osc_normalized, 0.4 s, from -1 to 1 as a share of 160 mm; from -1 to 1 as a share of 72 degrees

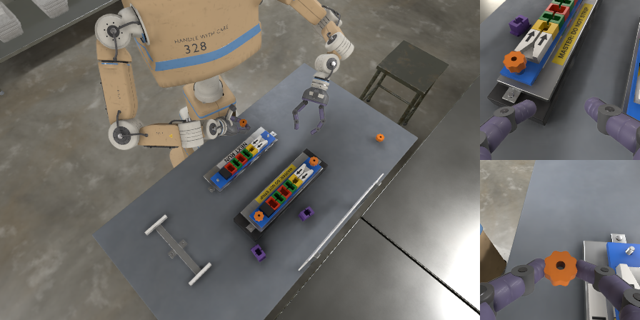R 255 27 74, -23 74 -64, 95 30 0, 21, tips 0 -19 145, 0 19 145. L 419 198 125, 49 -59 -64, -77 -64 0, 44, tips 0 31 146, 0 -30 147. Base. Camera 862 -329 1062, -42 24 -88, 49 87 0

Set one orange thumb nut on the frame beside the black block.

[0.338, -0.441, 0.044, 0.004, 0.001, -0.184, 0.90, 0.000, 0.000, 0.000, 0.000, 0.000, 0.000, 0.000, -0.003, 0.001, 0.000, 0.000, 0.000, 0.30, 0.000, 0.000, 0.000, 0.000, 0.000, 0.000, 0.000, 0.000, 0.000]
